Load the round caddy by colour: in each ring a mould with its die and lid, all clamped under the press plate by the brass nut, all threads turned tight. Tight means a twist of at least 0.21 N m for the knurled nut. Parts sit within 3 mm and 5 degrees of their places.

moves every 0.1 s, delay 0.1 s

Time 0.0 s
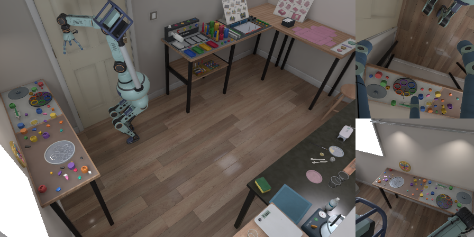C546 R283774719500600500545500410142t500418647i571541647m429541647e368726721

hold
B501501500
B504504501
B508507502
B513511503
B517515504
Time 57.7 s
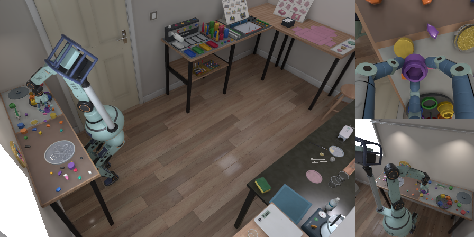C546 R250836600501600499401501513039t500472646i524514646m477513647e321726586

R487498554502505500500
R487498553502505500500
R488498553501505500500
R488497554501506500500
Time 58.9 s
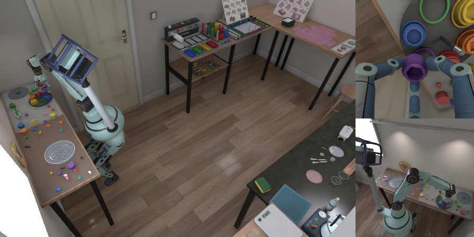C546 R224835659500600499406501534039t500472646i524514646m477513647e287738610

R494517501
R498511500
R500505499
hold
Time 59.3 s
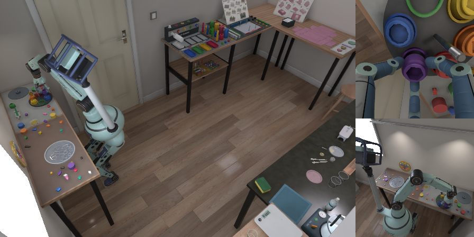C546 R220842660500600500406500534039t500472646i524514646m477513647e282741613

R500500500
hold
hold
R501502500
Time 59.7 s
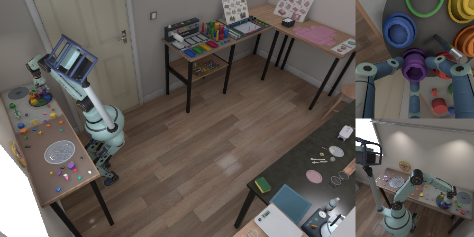C546 R220843660500600500406500534039t500472646i524514646m477513647e282741613

R501505500
R500508500
R500509500
R500507500
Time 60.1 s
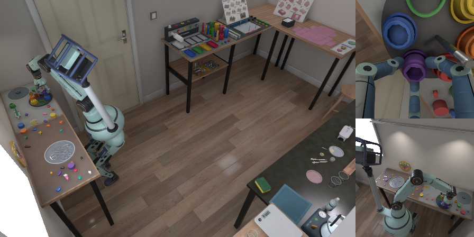C546 R220845660500600500406500534039t500472646i524514646m477513647e281742613

R500504500
hold
R500501500
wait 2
R500502500t500503499i497498499m503498499
R500503500t500499500i499500500m501500500
Rt500498500i502501500m498501500
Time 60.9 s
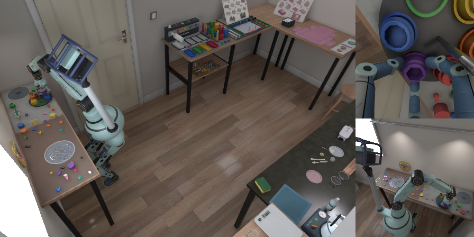C546 R220847660500600500406500534040t500472646i524514646m476514647e281742613

R500502500t500496500i504502500m496502500
R500500500t500493500i506504500m493504500
R500497500m493504500
R500490500t500497500i503502500m496502500
R499484502
